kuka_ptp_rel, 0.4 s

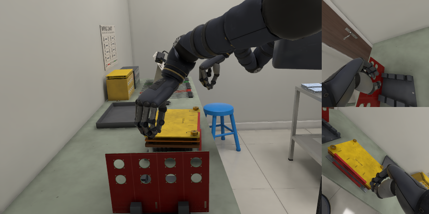R joints 39 27 -60 136 26 -97 47, 375 -21 209, 0 0 -100, 86 52 0, 0, tips 15 41 123, 24 50 126, 6 50 124, -10 41 60, -21 40 55. L joints 103 98 -123 134 38 -85 106, 354 469 200, 1 0 -100, -47 -88 0, 17, tips 15 -31 124, 21 -63 125, 4 -63 125, -13 -63 122, -28 -65 109. Torso joints 766. Base. Camera 17 994 448, 49 -82 -29, -87 -49 -5

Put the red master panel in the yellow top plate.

R: PTP_REL {A1 0.00, A2 -0.01, A3 -0.02, A4 0.05, A5 -0.04, A6 -0.05, A7 0.03}
R: SET_thumb({thumb_x 0.1, thumb_y 1.2, thumb_z 0.1})
R: SET_middle({middle_x 0.0, middle_y -1.0, middle_z 0.0})
L: PTP_REL {A1 -0.15, A2 -3.69, A3 2.23, A4 -4.78, A5 10.13, A6 -13.01, A7 20.33}
L: GRIP(16.6)
